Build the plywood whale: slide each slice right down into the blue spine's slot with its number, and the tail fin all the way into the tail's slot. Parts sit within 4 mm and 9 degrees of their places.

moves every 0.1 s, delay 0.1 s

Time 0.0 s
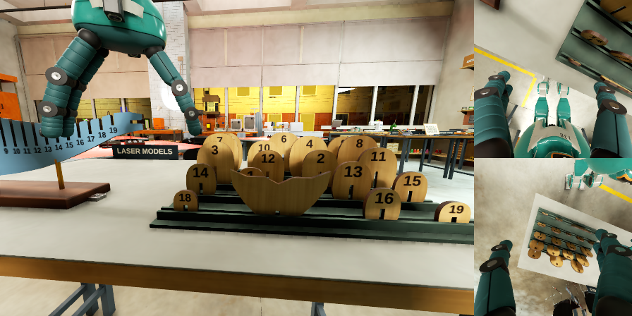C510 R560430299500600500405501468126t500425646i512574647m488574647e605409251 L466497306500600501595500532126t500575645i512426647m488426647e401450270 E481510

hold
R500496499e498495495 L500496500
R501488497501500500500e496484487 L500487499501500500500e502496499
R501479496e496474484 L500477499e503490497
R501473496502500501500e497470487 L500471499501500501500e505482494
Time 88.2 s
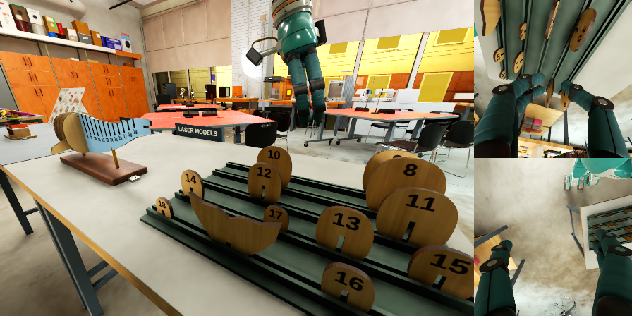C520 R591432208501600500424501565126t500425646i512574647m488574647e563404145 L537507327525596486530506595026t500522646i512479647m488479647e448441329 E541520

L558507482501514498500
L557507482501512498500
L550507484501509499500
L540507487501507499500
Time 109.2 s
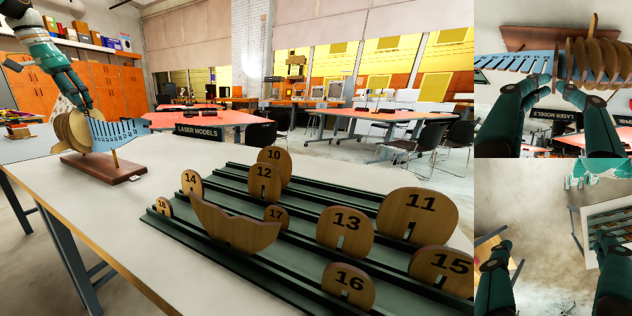C520 R591432208501600500424501565126t500425646i512574647m488574647e563404145 L389504381522595523416506554011t500515646i512487646m488487647e374453293 E541520

L537489490500509501500t500511499i500492500e498503498
L551496486500513501500t500506500e499502499
L560502484500517502500t500501500e502498503
L564506483499520503500e507496509
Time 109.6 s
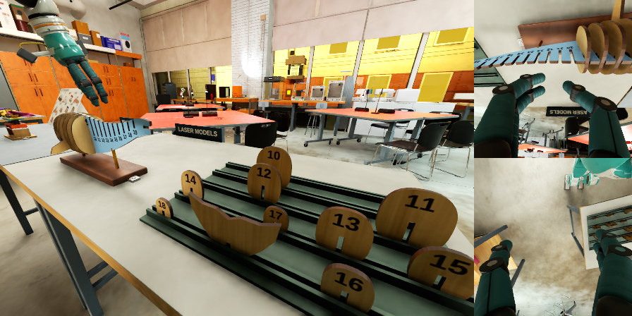C520 R591433208501600500424501565126t500425646i512574647m488574647e563404145 L409502376523595519427504568027t500524645i512480646m488480647e374454293 E541520

L564506483499522502500t500498500
L564507483499524502500
L564506483500525502500
L563507482500526502500
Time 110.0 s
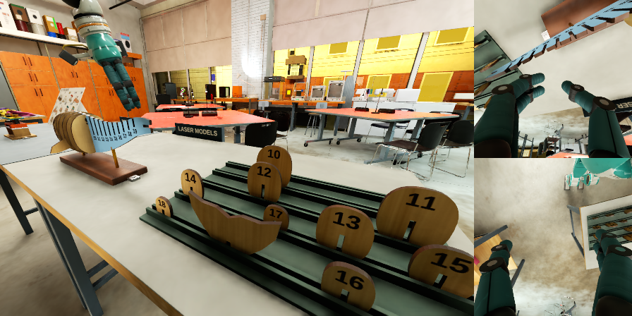C520 R591432208501600500424501565126t500425646i512574647m488574647e563404145 L437504368524597510455502589026t500522645i512479646m488479647e380450301 E541520

L563507482499526502500
L564506483499526503500
L564507484500526503500e540482529
L564507483500526503500e545481528
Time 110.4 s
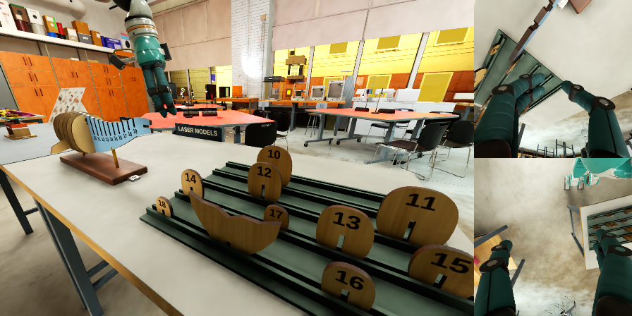C520 R591432208501600500424501566126t500425646i512574647m488574647e563404145 L464508360521598500492501600026t500522645i512479646m488479647e394443313 E541520

L563505483500525502500e549483526
L563508483499524502500e553488525
L564507483499523502500e558492522
L564507483500520502500e559494518
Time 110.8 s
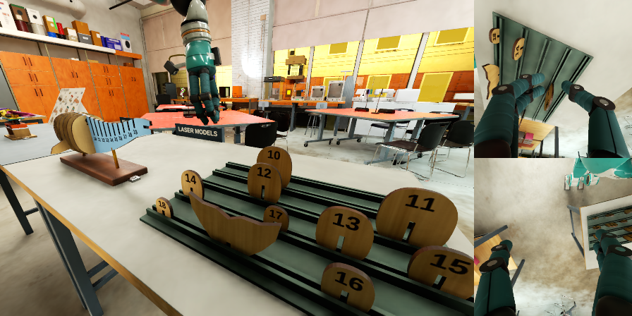C520 R591432208501600500424501565126t500425646i512574647m488574647e563404145 L491511353516598493528502596026t500522645i512479646m488479647e417437323 E541520

L562507483500518502500e559496513
L554507485500514501500
L544507488500510500500
L528509492500506500500
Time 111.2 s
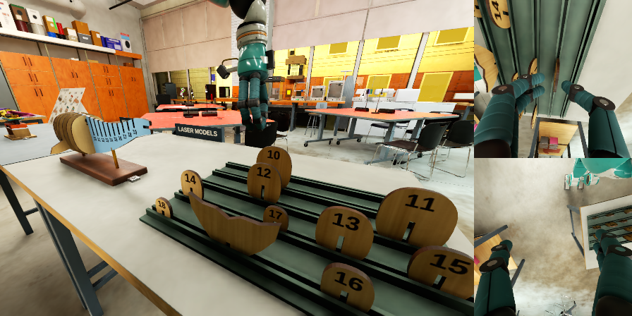C520 R591432208501600500424501565126t500425646i512574647m488574647e563404145 L515514346511599490548503588026t500522645i512479646m488479647e440437328 E541520

L517507495500503500500
L508505498
L503503500
L500502500
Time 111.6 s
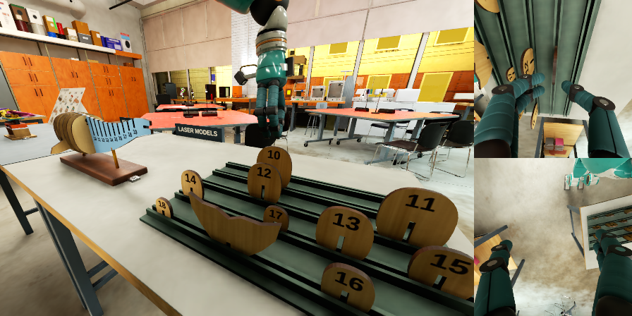C520 R591432208501600500424501565126t500425646i512574647m488574647e563404145 L520516345511599489551504586026t500522645i512479646m488479647e445438328 E541520

L499501500
hold
hold
hold
L499509501500501499500t500496500i500504500m500505500
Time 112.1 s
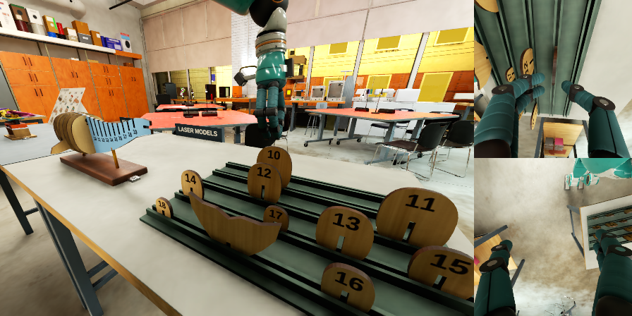C520 R591432208501600500424501565126t500425646i512574647m488574647e563404145 L519517345511599490550503586026t500522645i512479646m488479647e445439328 E541520

L499517501500502499500
L499520501i500504500m500505500
L500516500t500496500i500504500m500505500
L500511500t500496500i500504500m500505500
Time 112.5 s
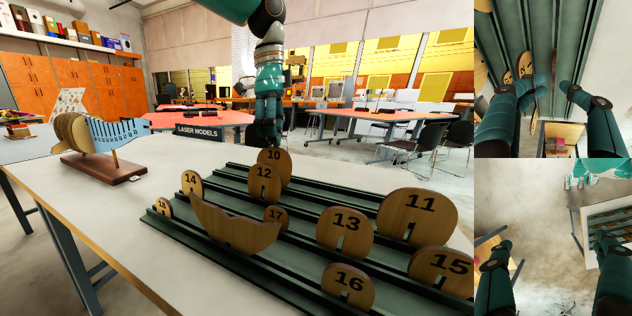C520 R591432208501600500424501565126t500425646i512574647m488574647e563404145 L519523345512599489552503585018t500518645i512483646m488484647e445442329 E541520

L500507500i500504500m500505500
L500503500t500496500i500504500m500505500
Lt500496500i500504500m500505500
Li500504500m500505500
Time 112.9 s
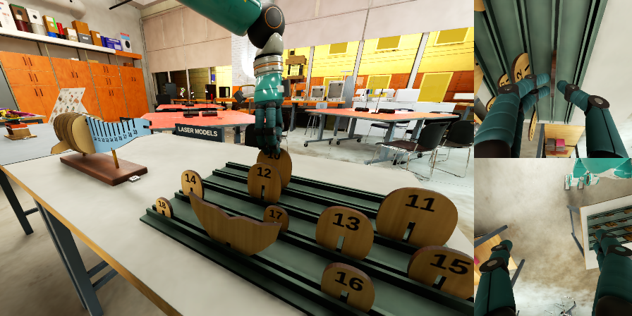C520 R591432208501600500424501565126t500425646i512574647m488574647e563404145 L519526345512599489552503585008t500514645i512487646m488489647e445443330 E541520

L500500500t500496500i500504500m500505500
Lt500501500i500505500m500501499
L500498500m500500499
L500492500t500499500i500500499m500502499
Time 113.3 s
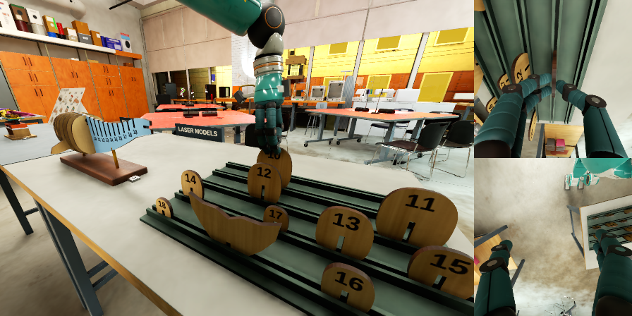C520 R591432208501600500424501565126t500425646i512574647m488574647e563404145 L519526345512599489552503585004t500513645i512491647m488492647e445443330 E541520

L499484500t500488496i500505497m500509497
L493475502500498500500t500479490i500512494m500516493
L483468504500495500500t500474485i500519490m500521489
L467468509500490500500t500476486e465484492
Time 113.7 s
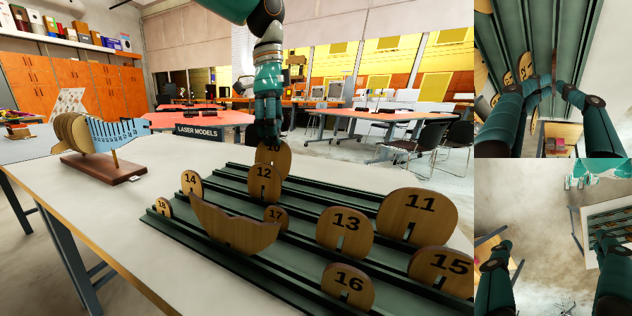C520 R591432208501600500424501565126t500425646i512574647m488574647e563404145 L517518346512599490550503586001t500510645i512492646m488493646e440439328 E541520

L452474513499486500500i500519491e454488490
L443479515499483500500
L442481516499480500500m500521489
L442485515499478501500
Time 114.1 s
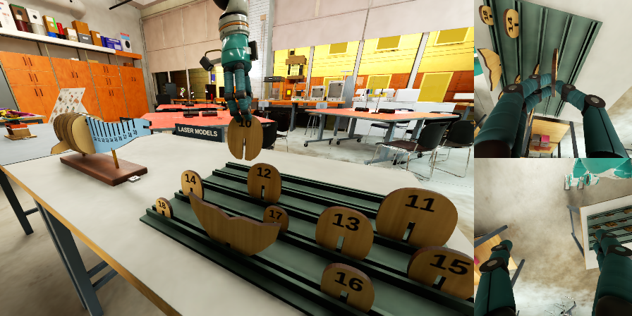C520 R591432208501600500424501565126t500425646i512574647m488574647e563404144 L500507350515599492534503594000t500510644i512492646m488493646e424436325 E541520

L442483516499478501500
L442482515499477500500
L442482515499475500500
L442483515499474501500
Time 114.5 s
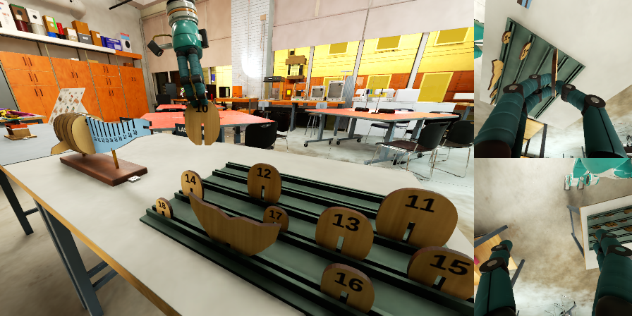C520 R591433208501600500424501565126t500425646i512574647m488574647e563404145 L471500358517598496496505600000t500510644i512492646m488493646e399440315 E541520

L442483516499474501500
L443484516499475501500
L443483516500475501500
L443483516500476501500e481514486
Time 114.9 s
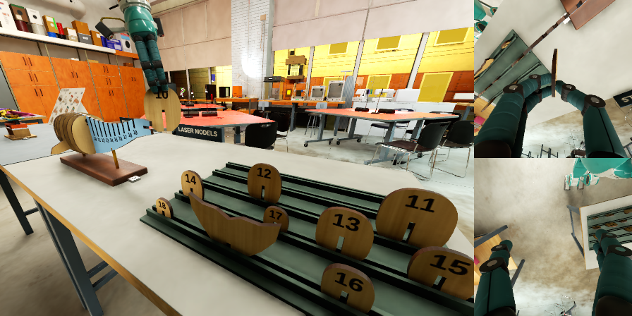C520 R591433208501600500424501565126t500425646i512574647m488574647e563404145 L446492365517598501459506591000t500510644i512492646m488493646e387445307 E541520

L442483515499477500500
L442483515499478500500
L442483516500479501500
L442484516500481501500
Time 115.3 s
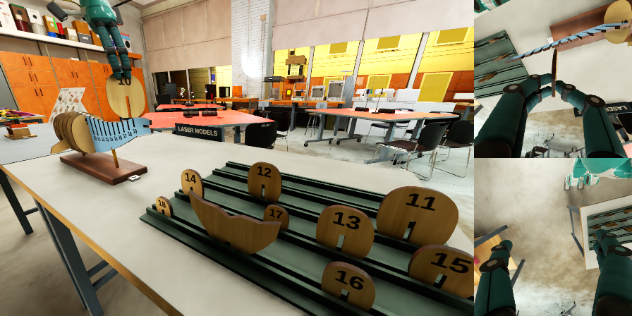C520 R591432208501600500424501565126t500425646i512574647m488574647e563404145 L421484372517598506431508572000t500510644i512492646m488493646e382449302 E541520

L444486516499483501500
L451491514499487501500
L461497511500491501500
L474504507501495501500
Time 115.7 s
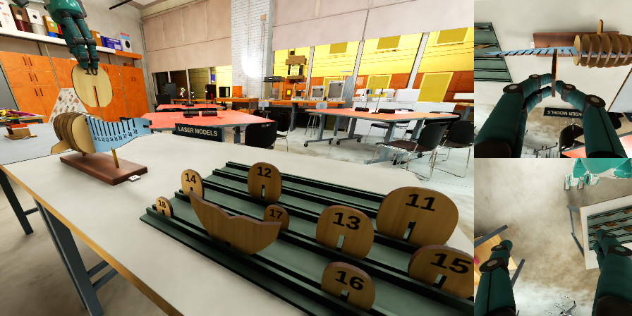C520 R591432208501600500424501565126t500425646i512574647m488574647e563404145 L398480378515599508416508554000t500510644i512492646m488493646e383447303 E541520

L487509504
L495509502
L499506501
L501504500
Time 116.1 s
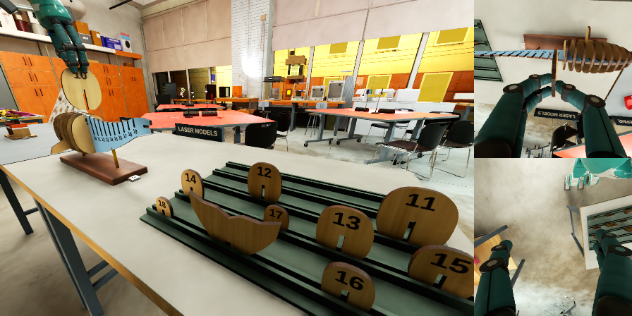C520 R591432208501600500424501565126t500425646i512574647m488574647e563404145 L393483379514599509415507551000t500510644i512492646m488493646e382448303 E541520

L501503500
hold
L500501500
hold
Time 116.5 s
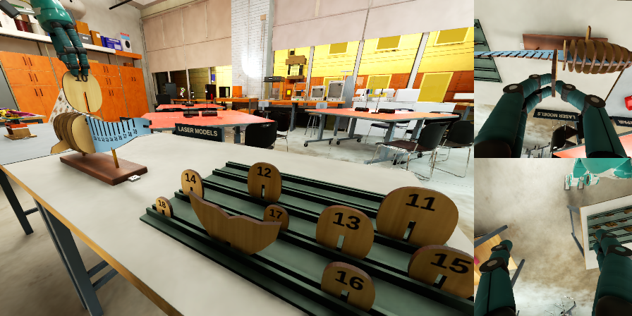C520 R591432208501600500424501565126t500425646i512574647m488574647e563404145 L393484379514599509415507552000t500510644i512492646m488493646e382448302 E541520

hold
hold
L499502499502502499500e495508496
L499505497504504497500e490512491
L500506498504504497500
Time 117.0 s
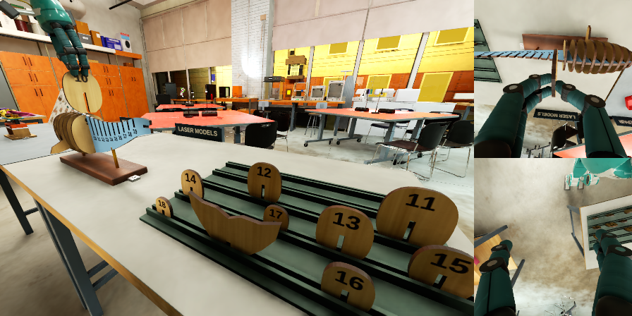C520 R591432208501600500424501566126t500425646i512574647m488574647e563404144 L393485379515598511416507553000t500510644i512492646m488493646e380451301 E541520

L499507499
L500510500t500478488i500518491m500522488
L500514500
L500517500
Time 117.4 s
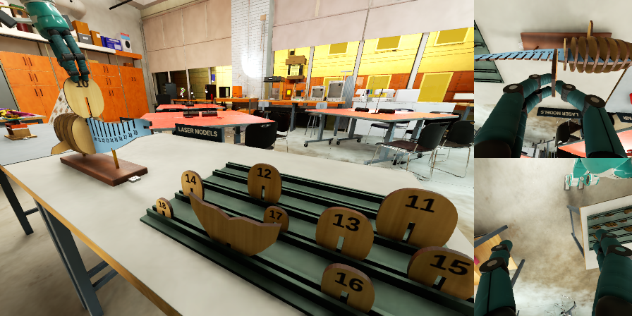C520 R591433208501600500424501565126t500425646i512574647m488574647e563404145 L393489379517598513417507556000t500510645i512492646m488494646e378453299 E541520

L500517500
L500517500
L500516500
L500514500
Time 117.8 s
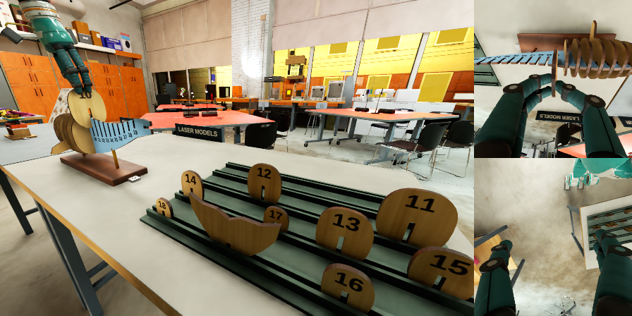C520 R591433208501600500424501565126t500425646i512574647m488574647e563404145 L393496379517598513417507556000t500510645i512492646m488494646e377454298 E541520

L500511500
L500510500
L500510500
L500511500
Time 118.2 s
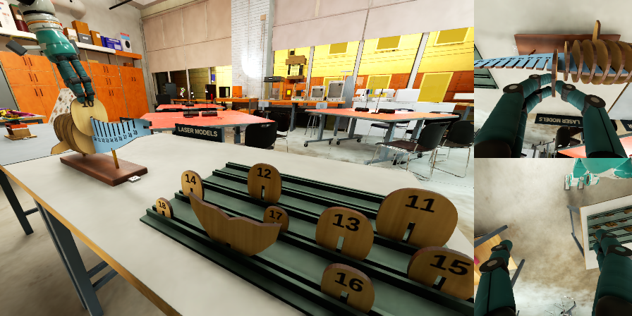C520 R591433208501600500424501565126t500425646i512574647m488574647e563404145 L393501379517598513417507556000t500510645i512492646m488494646e377454297 E541520

L500511500
L500512500e499505499
L500511500
L500509500
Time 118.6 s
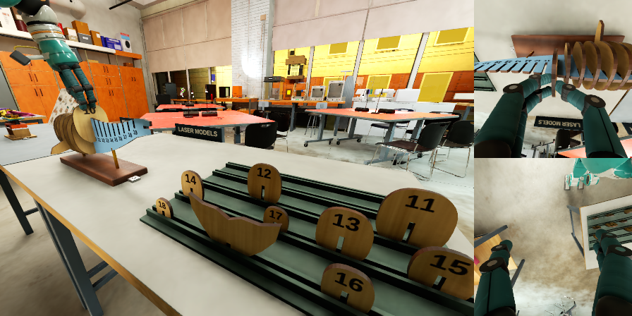C520 R591432208501600500424501565126t500425646i512574647m488574647e563404145 L393506379517598513417507556000t500510645i512492646m488494646e376455297 E541520

L500505500
hold
hold
L500500500
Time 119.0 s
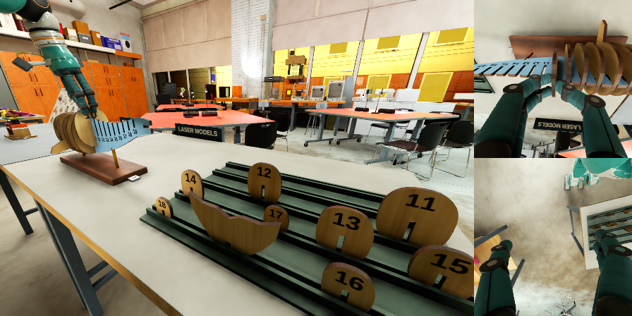C520 R591432208501600500424501565126t500425646i512574647m488574647e563404145 L393508379517598513417507556000t500510645i512492646m488494646e376455297 E541520

hold
Lt500483491i500514493m500517491
L500501500t500494497i500505498m500506497
Lt500501500i500499500m500499500
Lt500502500i500498500m500498500
L500498500t500503500i500497500m500497500
L500491500t500503500i500496500m500496500
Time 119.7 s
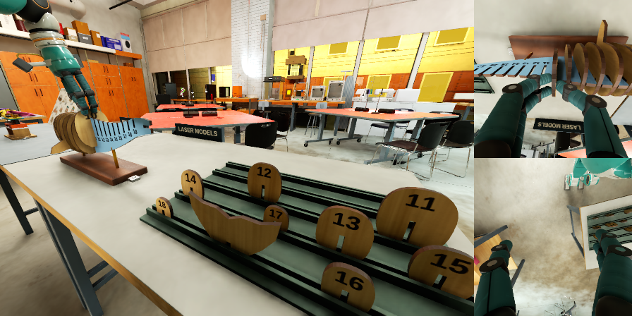C520 R591432208501600500424501565126t500425646i512574647m488574647e563404145 L393508379517598513417507556005t500513645i512490646m488491647e376455297 E541520

L503483499500501500500t500510500i500489500m500488500
L514478494500504501500t500508500
L527477488500506501500
L541484481500508500500e497503497
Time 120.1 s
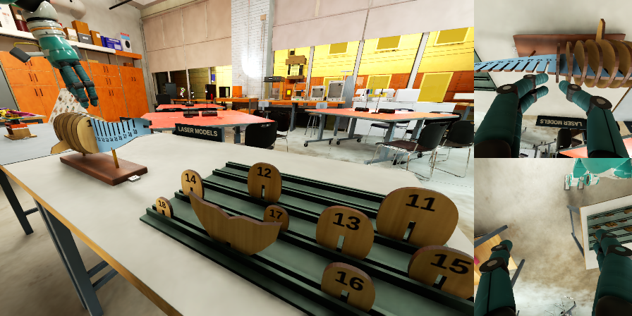C520 R591432208501600500424501565126t500425646i512574647m488574647e563404145 L397501377517598513419506559022t500521645i512481646m488482647e376454296 E541520

L552494476500510500500e497506497
L558501474500512500500e499504499
L558506473500513500500e502500503
L558507473499515500500e505496507
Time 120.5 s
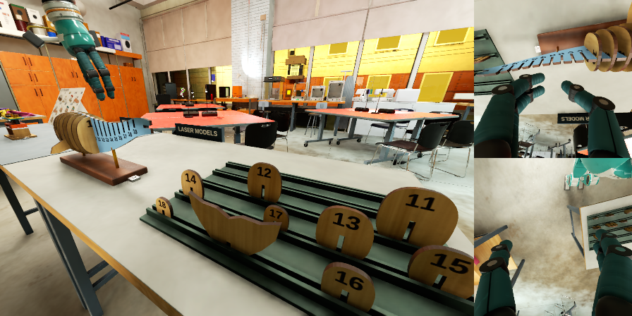C520 R591432208501600500424501565126t500425646i512574647m488574647e563404145 L419498367518598511429505570025t500522645i512479646m488479647e375456296 E541520

L558507473499516500500e508491510
L558507474500516500500e512489514
L558508474500517500500
L558507474500518500500
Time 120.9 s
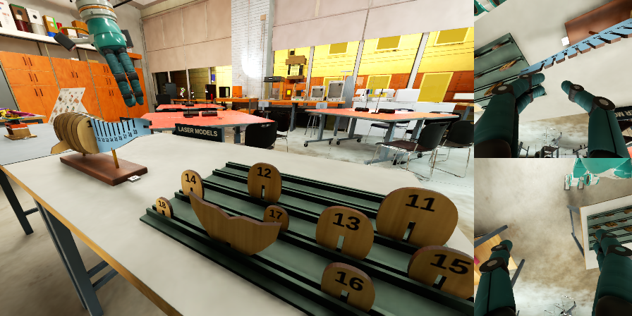C520 R591432208501600500424501565126t500425646i512574647m488574647e563404145 L444502355518598506448504585025t500522645i512479646m488479647e380451301 E541520

L558507473500518500500
L558507473500518500500
L558507474500518500500
L558507474500518500500e543475524
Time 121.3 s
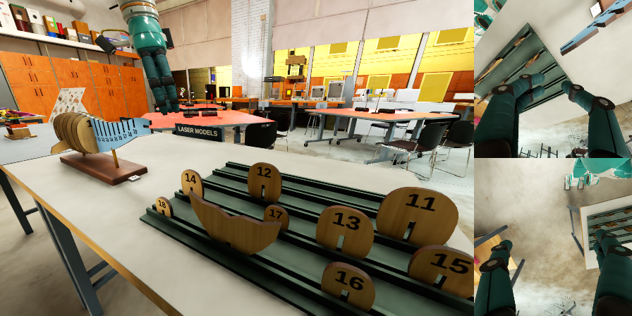C520 R591432208501600500424501565126t500425646i512574647m488574647e563404145 L469505344518598502472504596025t500522645i512479646m488479647e393442312 E541520

L558507474500518500500e548474522
L558506474500518500500e553476520
L558507474500518500500
L558506474500518500500
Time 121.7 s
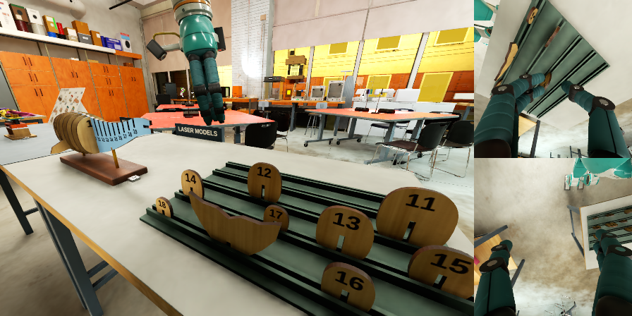C520 R591432208501600500424501565126t500425646i512574647m488574647e563404145 L494508332517599497499503600025t500522645i512479646m488479647e416432321 E541520

L557507474500517500500
L558507474500516500500
L558506474500516500500e564497503
L558507474500515500500e564499498
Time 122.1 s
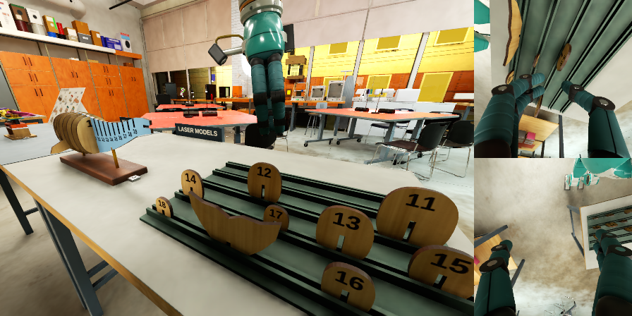C520 R591432208501600500424501565126t500425646i512574647m488574647e563404145 L519511321515599493524504597025t500522645i512479646m488479647e443429324 E541520

L558507474500514500500
L558507473500512500500
L556508474500511500500
L549508477501509499500
